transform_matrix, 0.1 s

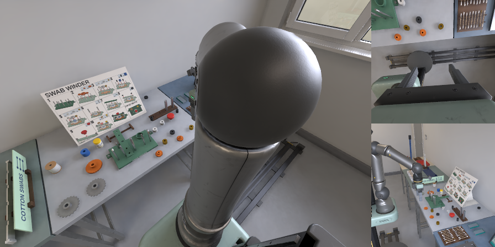R 301 -244 252, 0 -1 -100, -2 -100 1, 80. Base. Camera -6 99 675, 53 -43 -73, -64 -77 0
matrix: 1.000 -0.017 -0.002 0.301 -0.017 -1.000 -0.009 -0.244 -0.002 0.009 -1.000 0.252; gripper: 0.080
base: 0.000 0.000 0.000

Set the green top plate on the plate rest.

matrix: 1.000 -0.017 0.000 0.330 -0.017 -1.000 -0.004 -0.200 0.000 0.004 -1.000 0.245
